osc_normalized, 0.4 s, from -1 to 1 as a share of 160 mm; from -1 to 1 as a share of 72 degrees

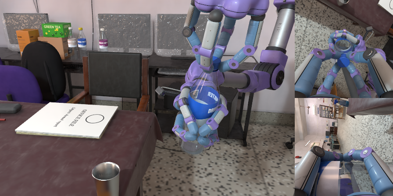R 777 -27 1002, 71 68 -21, -54 32 -78, 10, tips 0 -13 169, 11 -2 168, 0 17 169, -15 -3 169. L 741 -33 1168, -7 -24 -97, 42 -89 19, 25, tips 0 22 178, 24 0 178, 0 -23 178, -21 1 177. Camera 1147 317 1307, -52 -76 -39, -82 57 -1

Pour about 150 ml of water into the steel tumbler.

[0.000, 0.000, 0.000, 0.000, 0.000, 0.000, 1.00, 0.000, -0.001, 0.006, 0.002, -0.008, -0.004, -0.004, 0.007, 0.001, 0.002, 0.002, -0.007, 0.002, -0.001, -0.003, 0.001, 0.025, 0.085, 0.89, 0.000, -0.013, -0.007, -0.012, 0.007, -0.012, 0.001, 0.006, -0.006, 0.012, -0.001, -0.007]
